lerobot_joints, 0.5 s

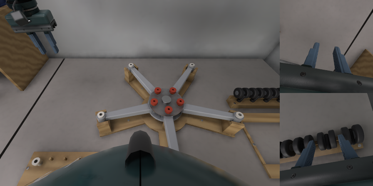R joints 84 80 -105 58 -60 41 -35, 495 -665 107, 57 0 -82, -1 -100 0, 54. L joints 103 49 -92 76 96 -100 36, 536 330 272, 0 0 -100, -15 99 0, 33. Torso joints 403. Base. Head 0 49. Camera 107 0 527, 66 0 -76, 0 -100 0
{"right_j1.pos": 84.2, "right_j2.pos": 80.2, "right_j3.pos": -104.8, "right_j4.pos": 58.0, "right_j5.pos": -59.5, "right_j6.pos": 41.2, "right_j7.pos": -35.0, "right_grip.pos": 49, "left_j1.pos": 102.9, "left_j2.pos": 48.5, "left_j3.pos": -91.7, "left_j4.pos": 75.6, "left_j5.pos": 96.1, "left_j6.pos": -99.9, "left_j7.pos": 36.3, "left_grip.pos": 30, "t1.pos": 402.8, "forward.pos": 0.0, "left.pos": 0.0, "turn_left.pos": 0.0, "pan.pos": 0.1, "tilt.pos": 49.1}

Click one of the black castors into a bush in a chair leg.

{"right_j1.pos": 79.0, "right_j2.pos": 78.3, "right_j3.pos": -104.7, "right_j4.pos": 55.8, "right_j5.pos": -54.2, "right_j6.pos": 37.5, "right_j7.pos": -39.1, "right_grip.pos": 49, "left_j1.pos": 102.9, "left_j2.pos": 48.5, "left_j3.pos": -91.7, "left_j4.pos": 75.6, "left_j5.pos": 96.1, "left_j6.pos": -99.9, "left_j7.pos": 36.3, "left_grip.pos": 30, "t1.pos": 402.8, "forward.pos": 0.1, "left.pos": 0.1, "turn_left.pos": 0.0, "pan.pos": 0.2, "tilt.pos": 49.1}
